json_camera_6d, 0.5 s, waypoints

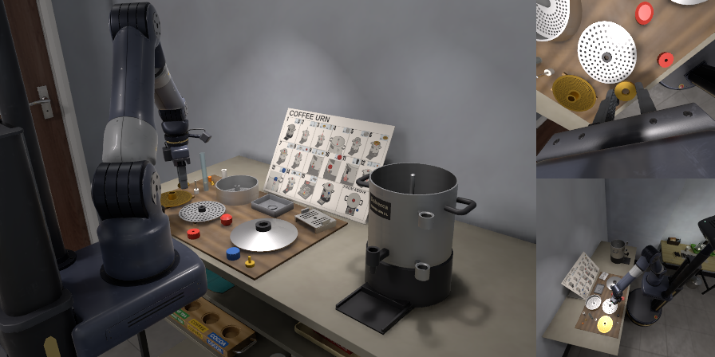R -254 11 1445, 6 92 39, 30 35 -89, 35. Base. Camera 1460, -6 -92 -38
{"arm": {"position": [-0.254, 0.011, 1.445], "rotation": [0.954, -0.165, 0.251, 0.295, 0.353, -0.888], "gripper": 0.035}, "base": [0.000, 0.000, 0.000]}

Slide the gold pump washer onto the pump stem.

{"arm": {"position": [-0.098, -0.015, 1.327], "rotation": [0.954, -0.167, 0.249, 0.294, 0.349, -0.890], "gripper": 0.030}, "base": [0.000, 0.000, 0.000]}
